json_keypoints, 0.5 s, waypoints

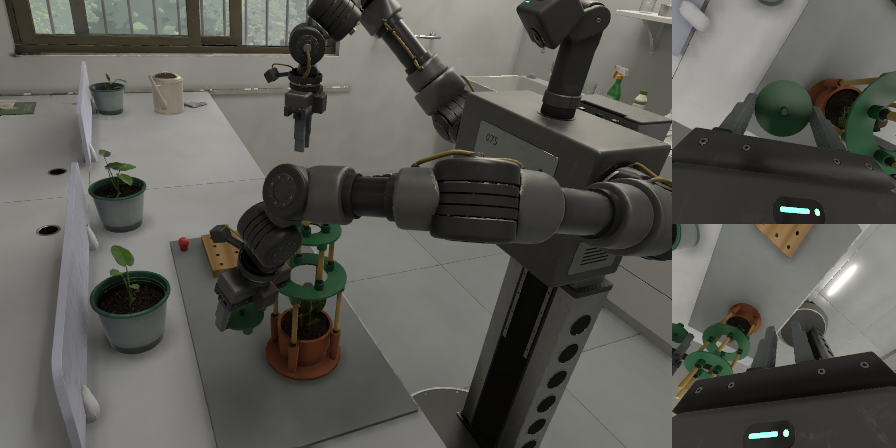R 460 -280 395, 0 0 -100, -63 -77 0, 22. L 666 19 212, 13 -32 -94, -93 -36 0, 73. Base. Camera 814 666 773, -38 -78 -49, -92 39 8
{"right": {"points": [460.3, -279.7, 514.7, 473.3, -263.5, 394.7, 446.9, -295.6, 394.7]}, "left": {"points": [650.3, 57.8, 324.3, 622.0, 2.3, 211.6, 709.3, 35.6, 212.0]}, "base": [0.0, 0.0, 0.000]}

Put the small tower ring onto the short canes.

{"right": {"points": [459.7, -279.9, 514.9, 472.8, -263.7, 394.9, 446.4, -295.8, 394.9]}, "left": {"points": [616.0, 33.2, 517.4, 565.2, 0.6, 404.8, 651.2, -15.8, 404.8]}, "base": [0.1, 0.0, 0.000]}
